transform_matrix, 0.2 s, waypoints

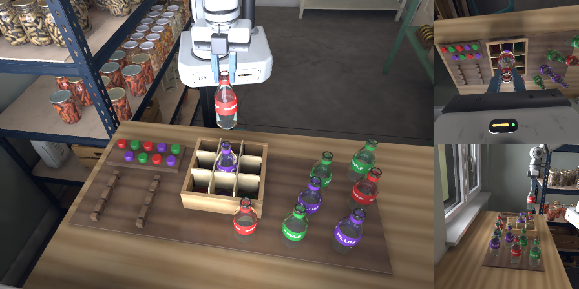R 511 29 336, 0 1 -100, 21 98 1, 24. Camera 1067 11 702, -69 -1 -73, 4 100 -5
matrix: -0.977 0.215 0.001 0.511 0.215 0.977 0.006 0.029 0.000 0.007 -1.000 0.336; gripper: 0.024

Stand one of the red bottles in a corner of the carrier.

matrix: -0.977 0.215 -0.001 0.497 0.215 0.977 0.002 -0.011 0.001 0.002 -1.000 0.314; gripper: 0.000
